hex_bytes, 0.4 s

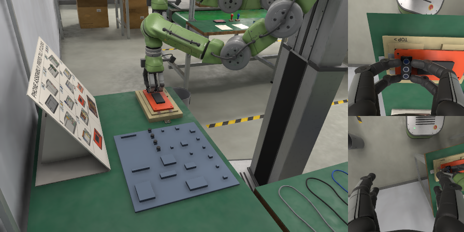R -51 324 1181, 0 100 0, 12 0 -99, 126, tips 18 -74 147, 18 74 147, -18 74 147, -18 -74 147. L -61 501 962, 0 100 0, 34 0 -94, 17, tips 18 17 131, 18 -16 131, -18 -16 131, -18 17 130. Camera 537, 2 54 84, 100 -5 0

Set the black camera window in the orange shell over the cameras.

80080080080080080000080080080080080080080080080080080080080F8038307EA819800FB1800800800800800800800800800800800800
